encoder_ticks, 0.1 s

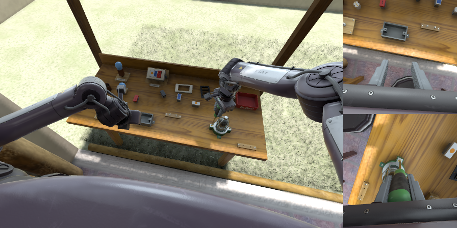R joints 86 6 -133 50 -52 23 -157, 600 -126 178, 0 0 -100, 86 52 0, 29. L joints 26 61 -42 126 -77 -49 -42, 421 239 274, 42 4 -91, 10 -99 0, 44. Torso joints 927. Base. Head 11 57. Camera 126 16 844, 52 11 -84, 20 -98 0
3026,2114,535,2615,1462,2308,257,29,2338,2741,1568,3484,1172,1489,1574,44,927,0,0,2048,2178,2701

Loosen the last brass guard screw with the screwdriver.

2998,2127,615,2592,1400,2257,477,0,2337,2742,1569,3486,1174,1489,1573,44,927,0,0,2048,2178,2701
